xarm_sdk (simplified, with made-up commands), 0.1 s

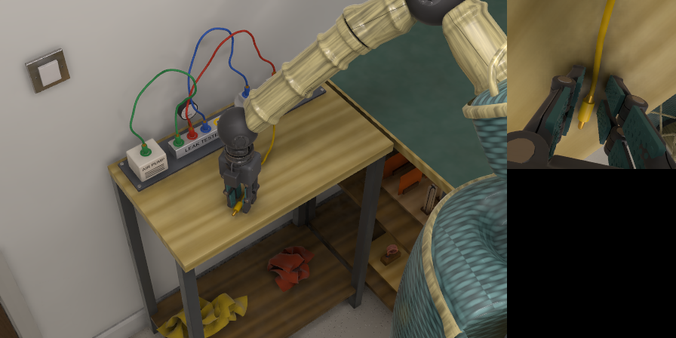R 599 281 18, -1 0 -100, -70 -72 0, 26. Camera -449 558 1389, 62 -18 -76, -31 -95 -2
arm.set_servo_cartesian([598.6, 281.0, 18.2, 179.7, 0.4, -44.1])
arm.set_gripper_position(198)

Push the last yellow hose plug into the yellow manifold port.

arm.set_servo_cartesian([598.7, 281.0, 17.0, 179.9, 0.9, -44.6])
arm.set_gripper_position(1)
